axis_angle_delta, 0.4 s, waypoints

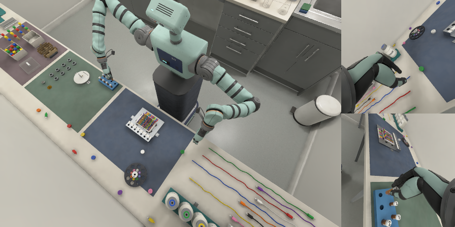R 358 -347 106, 0 0 -100, 70 71 0, 7, tips 13 29 105, 20 46 105, 6 50 106. L 403 398 191, 0 0 -100, -100 -9 0, 7, tips 13 -25 104, 13 -53 106, 6 -37 62. Base. Camera 629 411 1012, -30 -24 -92, -59 81 -2

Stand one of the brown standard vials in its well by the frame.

right position: 1.2 2.4 1.6; rotation: 0.01 0.02 -1.00 3.4; gripper: 0.0; thumb: 0.0 0.5 -0.2; index: 0.0 -0.2 0.0; middle: 0.0 -0.3 -0.1
left position: 0.0 0.0 0.0; gripper: 0.7; thumb: 0.0 0.0 0.0; index: 0.0 0.0 0.0; middle: 0.0 0.0 0.0
base: 0.0 0.0 0.0
